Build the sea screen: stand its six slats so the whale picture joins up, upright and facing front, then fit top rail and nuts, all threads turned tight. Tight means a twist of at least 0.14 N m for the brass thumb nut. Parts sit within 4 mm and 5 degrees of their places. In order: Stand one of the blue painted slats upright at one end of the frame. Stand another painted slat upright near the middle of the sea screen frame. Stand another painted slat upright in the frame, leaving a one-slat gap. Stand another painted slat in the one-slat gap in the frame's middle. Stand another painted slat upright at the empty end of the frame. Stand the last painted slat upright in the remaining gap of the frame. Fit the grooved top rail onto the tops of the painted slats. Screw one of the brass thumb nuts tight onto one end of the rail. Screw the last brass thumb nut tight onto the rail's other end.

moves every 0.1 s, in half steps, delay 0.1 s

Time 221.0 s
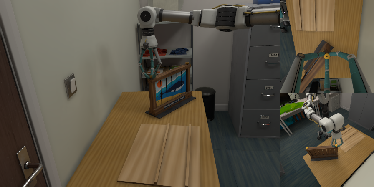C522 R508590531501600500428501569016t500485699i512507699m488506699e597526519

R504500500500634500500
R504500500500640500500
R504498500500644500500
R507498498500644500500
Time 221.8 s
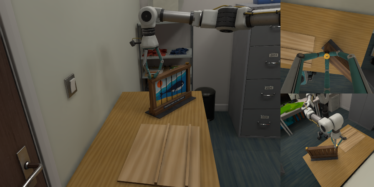C522 R509590531500600500561500579016t500484699i512506699m488506699e598527520

R506498496500646500500
R506500496500646500500e493514495
R506500496501644498500
R504498495501644498500
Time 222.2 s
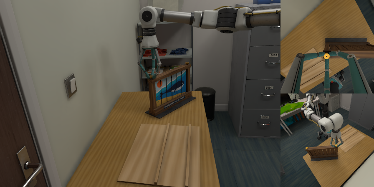C522 R509590531500600500599501512016t500484699i512506699m488505699e598528520

R504498495500644500500
R504498495500646500500
R503498497500646500500
R501500496500644500500
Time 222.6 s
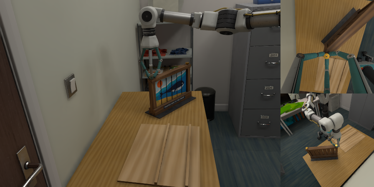C522 R509590530500600500579500438016t500484699i512505699m488505699e598529520

R501500496500644500500
R501498496500644500500
R501498496500644500500
R501498496500644500500
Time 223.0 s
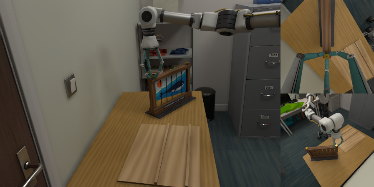C522 R509590530500600500512500401016t500484699i512505699m487505699e598530520

R501498498500644500500
R501500498498646499500t499515495i486491494m516489493
R501500498498646499500
R501498498500646500500
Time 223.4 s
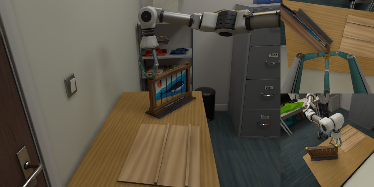C522 R508590530500600500438500422016t500485698i512505699m487505699e597531519

R501498498500638500500
R503498499500600500500
R503498499500558500500
hold
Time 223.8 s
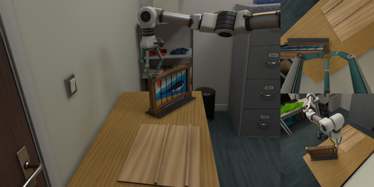C522 R508590530500600500401500484016t500485698i512506699m487506699e596531518

hold
R503498497
hold
hold
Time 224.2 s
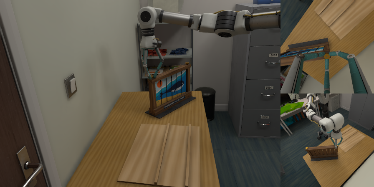C522 R508590530500600500400500495016t500485698i512506699m487506699e596531518

Rt499511497i489493496m513491495
Rt500504499i496498499m504497499
Rt500499500i501500500m499500500
Rt500499500i501500500m499500500
Rt500498500i502500500m499501500
Rt500498500i502501500m498501500
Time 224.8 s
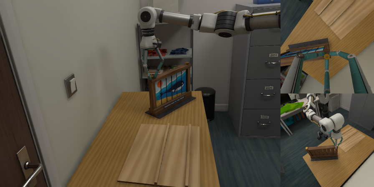C522 R508590530500600500400500495020t500483699i514507699m485507700e596531518

Rt500496500i503502500m497502500
Rt500498500m496502500
Ri503502500m497502500
Rt500499501i502502500m498502500
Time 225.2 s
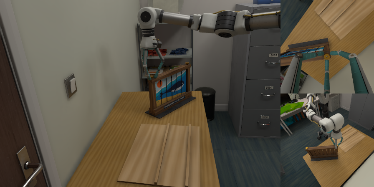C522 R508590530500600500400500495028t500480699i517509700m481509700e596531518

R503496497500492500500i502502500
R503496497500454500500
R503496497500410500500t500499500
R503496499500376500500
R503496499500360500500
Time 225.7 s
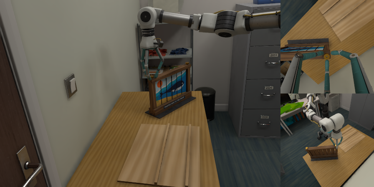C522 R508590530500600500403500475031t500478700i519511700m481511700e596531518

R503496497500354500500
R503496497500350500500
R503496497499350502500
R503496497499350502500
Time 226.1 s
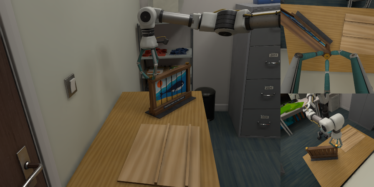C522 R508590530501600500449500414032t500478700i519511700m481511700e596530518

R505496498500350500500
R503496497502350501500
R503496497502350501500
R503496497500350500500
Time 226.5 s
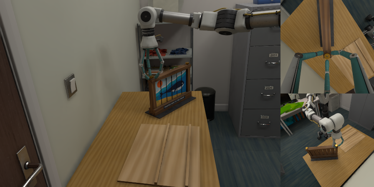C522 R508590530500600500528500404032t500478700i519511700m480511700e597529519

R503496499500348500500
R503496497500348500500
R503496497499348502500
R503494497499350502500
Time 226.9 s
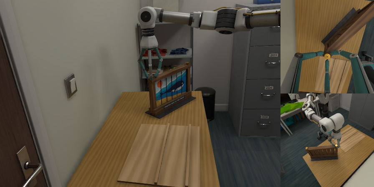C522 R508590530500600500589500455032t500478700i519511700m480511700e597528519

R504496500500350500500
R503496497500350500500
R503496497500350500500
R503496497500350500500
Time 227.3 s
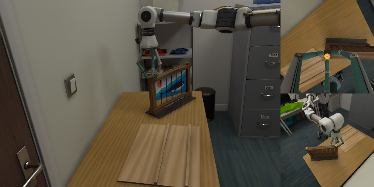C522 R508590530500600500594500535032t500478700i519511700m480511700e597527520

R504496500500350500500
R503496499499350502500
R503496497499350502500
R503496497499350502500
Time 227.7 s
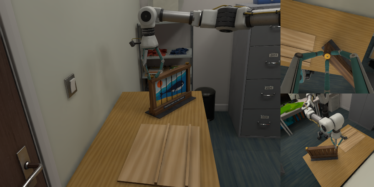C522 R508590530500600500538500592032t500478700i519511700m480511700e597527520

R505494498502348501500
R504496500502348501500
R503496499500350500500
R503496497500358500500
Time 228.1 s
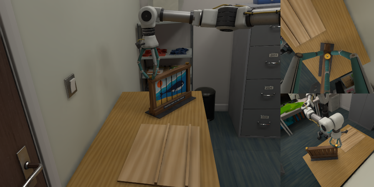C522 R509589530500600500458500591032t500478700i519511700m480511700e598526520

R501496496500396500500
R503496497500438500500
hold
Rt500503500i497499500m503499500
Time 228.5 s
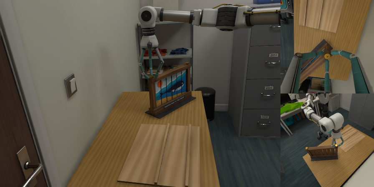C522 R509589531500600500413500549032t500478700i519511700m480511700e598525520

Rt500508500i493496500m508496500
Rt500512500i490494500m511494500
Rt500502499i497498499m503498499
Rt500505497i492495496m508496496
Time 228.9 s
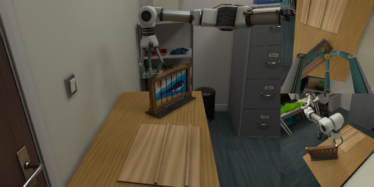C522 R509589531500600500411500545018t500485700i514508700m487508700e598525520

Rt500510495i485491493m515492493
R503496497500508500500t500513496i483490493m517490493
R503494497500546500500m516491494
R503494497500590500500
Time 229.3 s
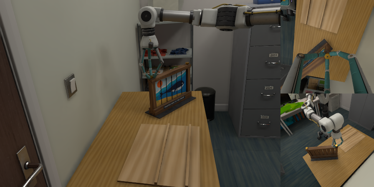C522 R509590531500600500411501546016t500486698i513507699m488507699e598525520

R503496497500624500500
R503496497502640501500i483492493
R503496497502648501500e494512493
R503496497500650500500
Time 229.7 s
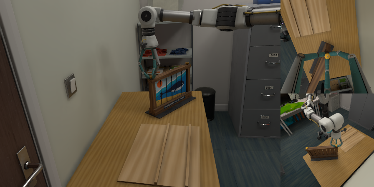C522 R509590530500600500449501586016t500486698i513507699m488507699e598526520

R503496497500652500500
R503494499500652500500
R503496499500650500500
R504496500500650500500i483490494m517493494
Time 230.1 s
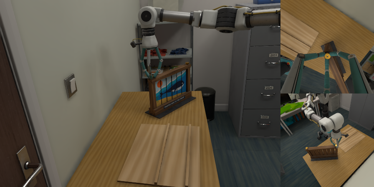C522 R508590530500600500528500596016t500486698i513508699m488506699e598527520

R505496498500650500500
R505496498500652500500
R505496498500652500500
R504496500500652500500
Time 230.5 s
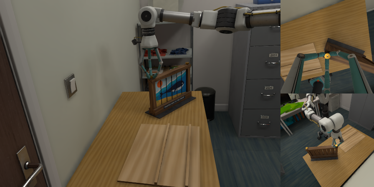C522 R508590530500600499589500545016t500486698i513507699m488506699e598528520

R504496500500650500500
R505496498501650498500
R505496498501650498500
R505496498501652498500
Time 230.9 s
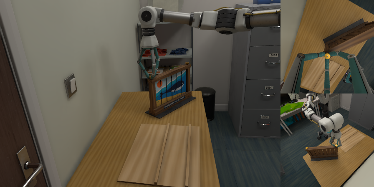C522 R508590530500600500594500465016t500486699i513507699m488506699e598529520

R505496498500652500500
R505496498500652500500
R506496496500650500500
R504496495500650500500
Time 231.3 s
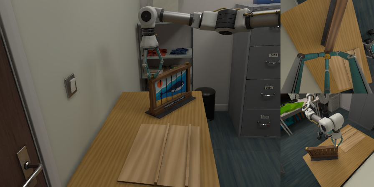C522 R508590531500600500537500407016t500486699i512507699m487506699e598529519

R504496495500650500500
R504496495500650500500
R503496497500650500500
R503496497500652500500
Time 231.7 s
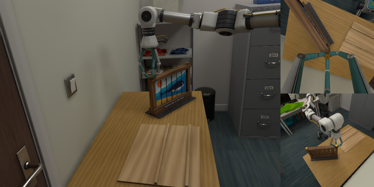C522 R509590531500600500458500409016t500486699i513506699m488508699e597530519

R503496497500652500500i483493493m517490492
R503496497500644500500
R503496497500604500500
R503496497500560500500t500511496i482494493m516489493
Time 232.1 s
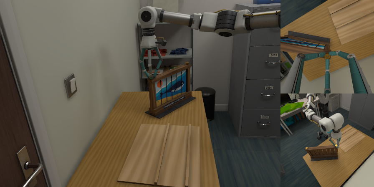C522 R509590531500600500405500469016t500486698i513506699m488508699e597531519

Rt500509497i484496494m513491494
R503496497500510500500t500507498i487498496m511492496
hold
Ri488495495
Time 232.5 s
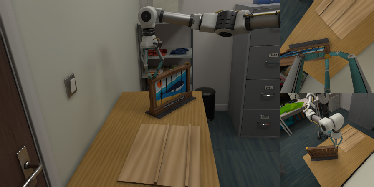C522 R509590531500600500400500495016t500486698i512508699m487507699e597531519

Ri489493495m514495495
Rt500505499i492494497m510497497
Rt500502499i497498499m503499499
Rt500499500i500501500m499500500
Rt500499500i501501500m499501500
Rt500498500i501501500m499501500
Rt500498500i502501500m498501500
Rt500496500i504502500m496503500
Rt500496500i504501500
